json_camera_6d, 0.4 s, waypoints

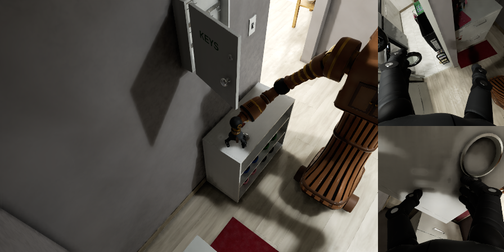R 311 123 1886, 12 62 78, 99 -12 -5, 78, tips 0 -49 145, 23 47 146, 0 47 146, -23 47 146. L 1110 148 678, -49 84 24, -37 -44 82, 126, tips 0 76 145, 23 -74 147, 0 -74 147, -23 -74 147. Camera 2216, -10 -62 -78
{"right": {"position": [0.311, 0.123, 1.886], "rotation": [-0.064, -0.778, 0.625, 0.991, -0.124, -0.053], "gripper": 0.078, "thumb": [0.000, -0.049, 0.145], "index": [0.023, 0.047, 0.146], "middle": [0.000, 0.047, 0.146], "ring": [-0.023, 0.047, 0.146]}, "left": {"position": [1.110, 0.148, 0.678], "rotation": [-0.794, -0.312, -0.522, -0.365, -0.441, 0.820], "gripper": 0.126, "thumb": [0.000, 0.076, 0.145], "index": [0.023, -0.074, 0.147], "middle": [0.000, -0.074, 0.147], "ring": [-0.023, -0.074, 0.147]}}

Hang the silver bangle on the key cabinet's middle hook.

{"right": {"position": [0.335, 0.088, 1.882], "rotation": [-0.063, -0.778, 0.625, 0.990, -0.127, -0.058], "gripper": 0.078, "thumb": [0.000, -0.049, 0.145], "index": [0.023, 0.047, 0.147], "middle": [0.000, 0.047, 0.147], "ring": [-0.023, 0.047, 0.147]}, "left": {"position": [1.108, 0.148, 0.678], "rotation": [-0.794, -0.314, -0.521, -0.364, -0.441, 0.820], "gripper": 0.126, "thumb": [0.000, 0.076, 0.145], "index": [0.023, -0.074, 0.147], "middle": [0.000, -0.074, 0.147], "ring": [-0.023, -0.074, 0.147]}}
